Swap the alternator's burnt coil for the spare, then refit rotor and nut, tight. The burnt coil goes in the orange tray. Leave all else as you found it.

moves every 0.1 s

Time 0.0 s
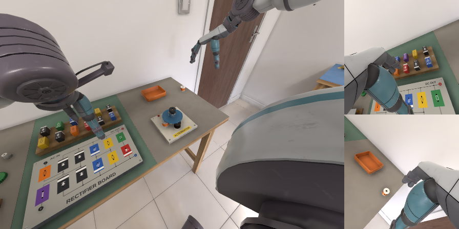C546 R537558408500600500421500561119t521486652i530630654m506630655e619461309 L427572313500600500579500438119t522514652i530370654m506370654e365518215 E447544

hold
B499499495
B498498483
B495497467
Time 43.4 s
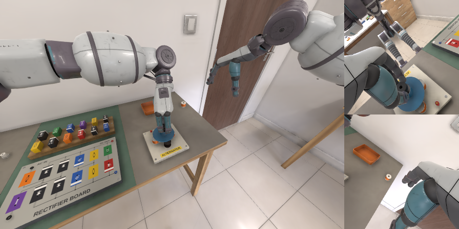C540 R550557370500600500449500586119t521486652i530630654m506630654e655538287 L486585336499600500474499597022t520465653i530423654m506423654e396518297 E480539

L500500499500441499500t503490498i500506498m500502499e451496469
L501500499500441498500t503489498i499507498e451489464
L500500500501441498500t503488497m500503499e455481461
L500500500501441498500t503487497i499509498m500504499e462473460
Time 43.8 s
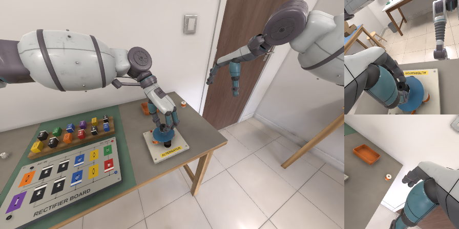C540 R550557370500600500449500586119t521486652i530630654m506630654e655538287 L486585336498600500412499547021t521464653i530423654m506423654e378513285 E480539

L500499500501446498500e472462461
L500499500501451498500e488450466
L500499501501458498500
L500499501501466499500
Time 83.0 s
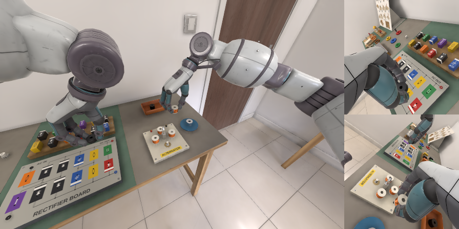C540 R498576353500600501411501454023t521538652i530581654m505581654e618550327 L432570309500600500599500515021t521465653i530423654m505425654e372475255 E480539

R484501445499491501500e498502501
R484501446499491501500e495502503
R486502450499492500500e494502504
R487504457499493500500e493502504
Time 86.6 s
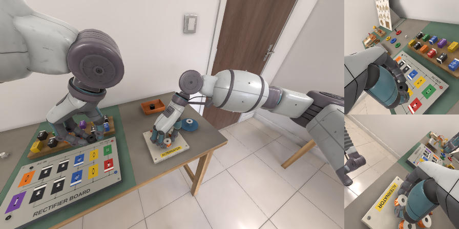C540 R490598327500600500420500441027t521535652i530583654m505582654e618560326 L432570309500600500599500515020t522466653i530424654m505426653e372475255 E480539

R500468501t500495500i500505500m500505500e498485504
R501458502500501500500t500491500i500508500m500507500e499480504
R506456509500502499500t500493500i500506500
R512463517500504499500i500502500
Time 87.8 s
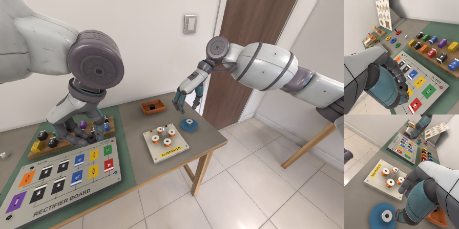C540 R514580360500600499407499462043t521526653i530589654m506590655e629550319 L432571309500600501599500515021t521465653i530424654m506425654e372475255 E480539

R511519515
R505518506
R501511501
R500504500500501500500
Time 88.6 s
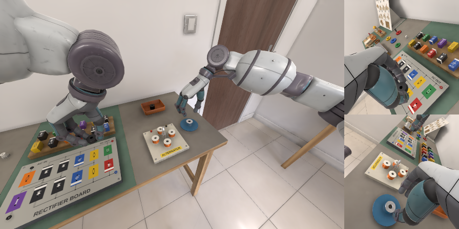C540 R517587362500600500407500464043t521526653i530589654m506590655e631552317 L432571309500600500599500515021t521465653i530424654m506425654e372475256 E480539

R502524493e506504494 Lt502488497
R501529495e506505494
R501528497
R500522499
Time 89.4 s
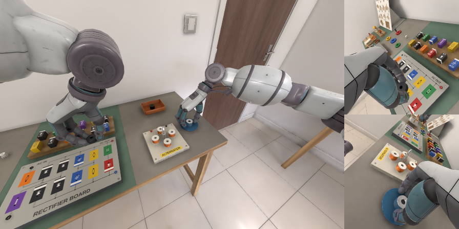C540 R517601360500600500407500464043t521526653i530589654m506590655e633555314 L432570309500600500599500515021t521465653i530424654m506425654e372475255 E480539

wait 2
Rt501504500i500497501m500496500
R499500500t501506500i500494501m500492500
R499500500500499500500i500491500m500494500
R499500500t500505500m500494500
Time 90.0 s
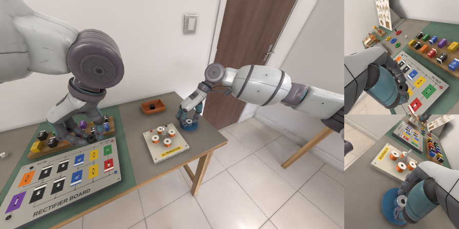C540 R517601360500600500407500463031t522531654i530582655m506583655e633556314 L432570309500600500599500515021t521465653i530424654m506425654e372475255 E480539

Rt500502499i500497499m500499499
Rt500508498i500495499m500498499
Rt501514496i500491497m500497498
Rt501515496i500490497m500496498
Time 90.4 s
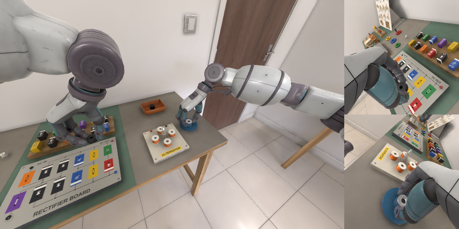C540 R516602360500600500407500463026t521534652i530581654m506581654e633556314 L432570309500600500599500515021t521465653i530424654m506425654e372475255 E480539

Rt502516497i500488497m500495499
R500498500t502515497m500495499 Lt503489497m500503498
R500492500t502516496i499488497
R500484500i499488496m500494498
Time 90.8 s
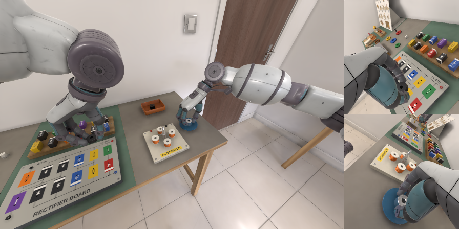C540 R516600360500600500407500463025t521535653i530580655m506580654e633555314 L432570309500600500599500515020t523466653i530424654m506426653e372475255 E480539

R500469500t502517495i499487496
R499457499
R493452496t502520495i499486496m501494498e496486506
R486456490500501500500t503521494i499485496m501493498e492486509
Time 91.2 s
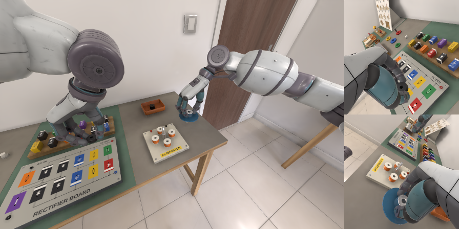C540 R515584359500600500407500464024t521535653i530579654m506580654e632552316 L432570309500600500599500515020t523466653i530424654m506426653e372475255 E480539

R475467481e489490511 Lt500488498m500502500
R466480473500500500500i499485495e484495514
R459492468m500493497e481499516
R457498466e479501517
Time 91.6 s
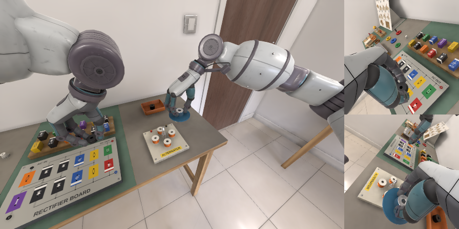C540 R501576348500600500407500464024t522535653i530579655m506580654e626549322 L432571309500600500599500515021t521465653i530424654m506425654e372475256 E480539

R458500466e478502517
R462499468e478501516
R470500475
R480500484
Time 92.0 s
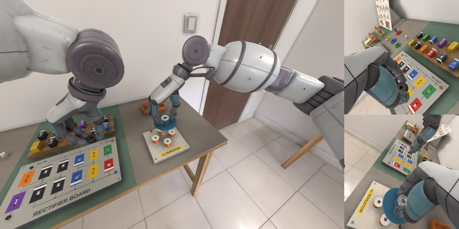C540 R487576337501600500407501464024t522535653i530579655m505580654e617549328 L432570309500600500599500515021t521465653i530424654m506425654e372475255 E480539

R490500492
hold
hold
hold
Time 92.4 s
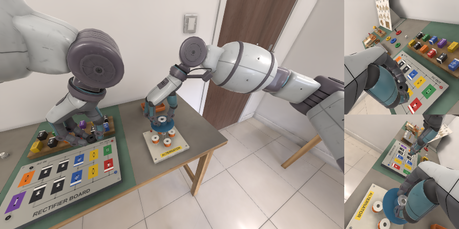C540 R485576336500600500407500464024t522535653i530579655m505580654e615549329 L432570309500600500599500515021t521465653i530424654m506425654e372475255 E480539

R500505500
R500510500
R501513500
R501511501
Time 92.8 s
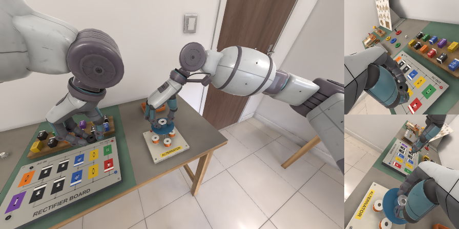C540 R485580336500600500407500464024t522535653i530579655m505580654e615551329 L432570309500600500599500515021t521465653i530424654m506425654e372475255 E480539

R501511500
R500511500
R500511499
R500511500
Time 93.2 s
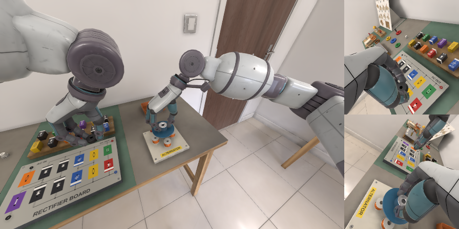C540 R485585336500600500407500464024t522535653i530579654m505579654e616553328 L432570309500600500599500515021t521465653i530424654m506425654e372475255 E480539

R500512500e503501498
R500513500
R499512500
R499511500
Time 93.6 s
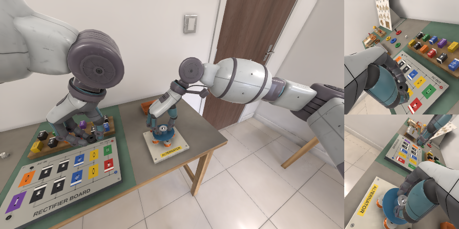C540 R485590336500600500407500464024t522535653i530579654m505579654e617555328 L432570309500600500599500515021t521465653i530424654m506425654e372475255 E480539

R500507500t501521494
R500503500
hold
hold
Rt500511497i500493498m501497499
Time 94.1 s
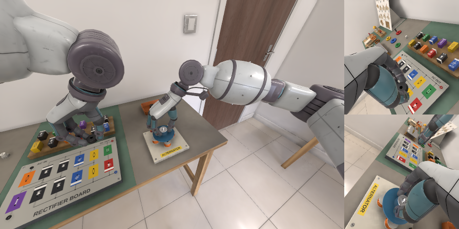C540 R485591336500600500407500464024t522535653i530579654m505579654e617555327 L432570309500600500599500515021t521465653i530424654m506425654e372475255 E480539

R499500500500499500500t501500500i500499500m500499500
Rt500499500i500501500m500501500
R500499500500500500500
R500491500t500501500i500501500m500502500
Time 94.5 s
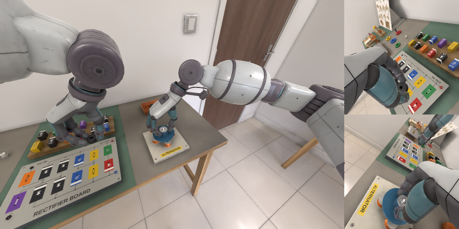C540 R485591336500600500407500463028t522532653i530581655m505581654e617555328 L432570309500600500599500515021t521465653i530424654m506425654e372475255 E480539

R500480500t500500499i500501500
R501463501t500496500i500505500m500505500
R504452502t499492500i500510500m500509500e497480504 L501500500
R514449507t499490500i500512500m500511500e505477499 L508500504500498500500
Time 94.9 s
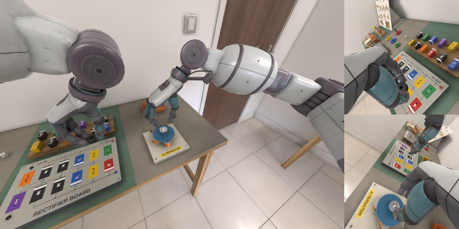C540 R486575336500600500407500463040t522527653i530588655m505588654e616551329 L432570309500600500599500515021t521465653i530424654m506425654e372475256 E480539

R525455513t499489500i500512500m500512500 L518500509500497500500
R538469520t500492500i500508500m500509500 L532499516500496500500
R547484524 L543500522500494500500
R552494526e531496476 L549500526500493500500e545497539
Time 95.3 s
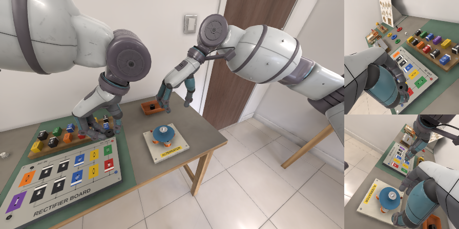C540 R502564344499600500407499463060t521518653i530598655m505598654e624546324 L446570316500600500598500522021t521465653i530424654m506425654e382474266 E480539

R552499526e530496475 L550500527500493500500e549495536
R552500525e528497476 L549499526500493500500e558485528
R551500525e524498477 L549500525500493500500e566478521
R551500525 L550499525501493499500e569477516
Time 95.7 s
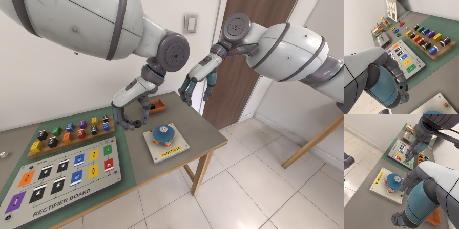C540 R523564354499600500407499463060t521518653i530598655m505599654e635544313 L466570326499600500595501532021t521465653i530424654m506425654e406469278 E480539

R552500526 L550499525501494499500e566484515
R550501525 L545503523500494499500e560491514
R547500524 L537508520500495500500e551498513
R537500519 L524513513501497500500e536501509
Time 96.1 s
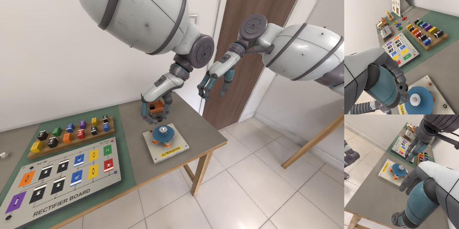C540 R543564364499600500407499464060t521518653i530598655m505599654e642543306 L483573335499600500592501540021t521465653i530424654m506425654e431465284 E480539

R525500513 L511516507e521502505
R511500506 L502511502e508501502
L499504500500500499500e501500500
hold
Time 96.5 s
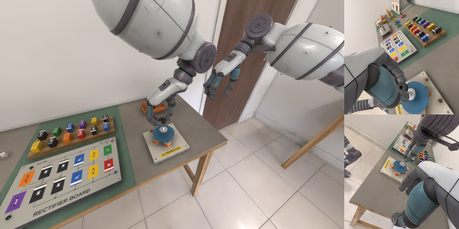C540 R548564367499600500407500463060t521518653i530598655m505599654e644543304 L485576336500600500592500540021t521465653i530424654m506425654e437465285 E480539

hold
hold
hold
L500509500e504501502
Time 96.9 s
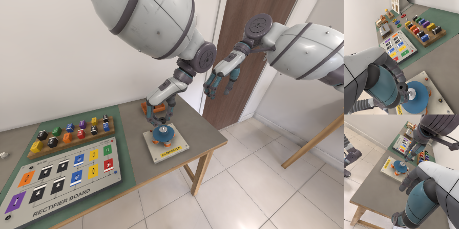C540 R548564367500600500407500463060t521518653i530598655m505599654e644543304 L485576336500600500592500540021t521465653i530424654m506425654e437465285 E480539

L500516500e508503504
L501517500e509503504
L501512501e506502502
L500508500e504501501
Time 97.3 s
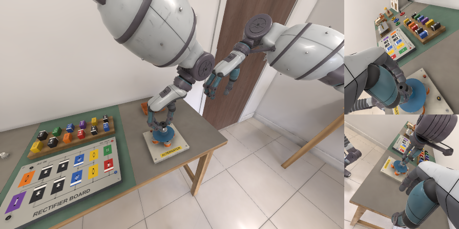C540 R548564367500600500407500463060t521518653i530598655m505599654e644543304 L486583336500600500592500540021t521465653i530424654m506425654e439466287 E480539

L500506500e503501501
L500503500
L500502500
hold
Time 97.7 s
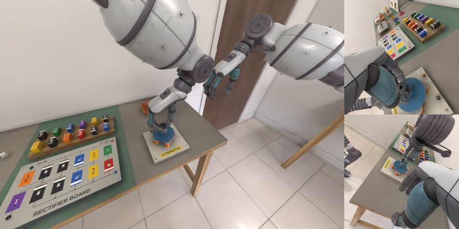C540 R548564367500600500407500463060t521518653i530598655m505599654e644543304 L486584336500600500592500540021t521465653i530424654m506425654e440467287 E480539

hold
L499501500
L499503500500501500500
L500503500500502500500e496504503
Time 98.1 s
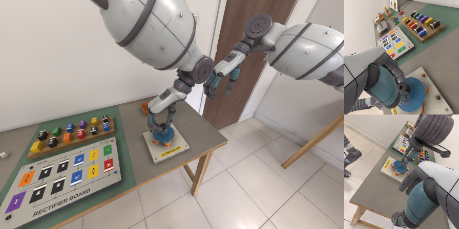C540 R548564367500600500407500463060t521518653i530598655m505599654e644543304 L485585336500600500592500539021t521466653i530424654m506426654e440467287 E480539

L500502500500504500500i500507498e492506504
R500500500 L500501499500508500500e486509505
L500502499500515500500e479513506
L500502499500531500500e459526510
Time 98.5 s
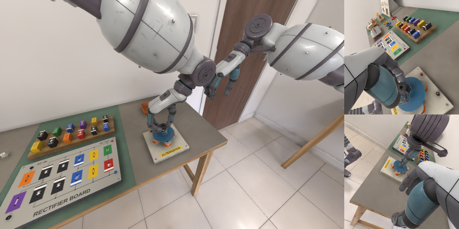C540 R548564367500600500407500463060t521518653i530598655m505599654e644543304 L486585336500600500597500524020t522466653i530424654m506426654e435471289 E480539

L500502499500546500500e443539512
L500502499500554500500e436544509
L500502498500556500500e440540502
L500502498501557500500e439536494
